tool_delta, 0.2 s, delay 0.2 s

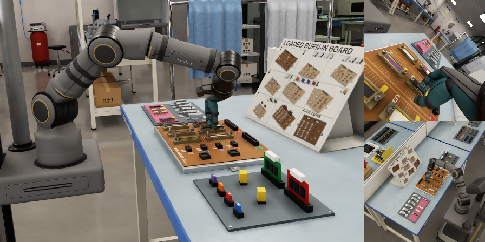R 81 339 1201, 0 100 4, -22 -3 97, 21, tips 12 22 104, 18 57 105, 3 56 105. Base. Camera 1185, -1 26 96, 100 3 0

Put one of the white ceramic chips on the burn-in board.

R520565478501500499499t499500500i499500500m500500500
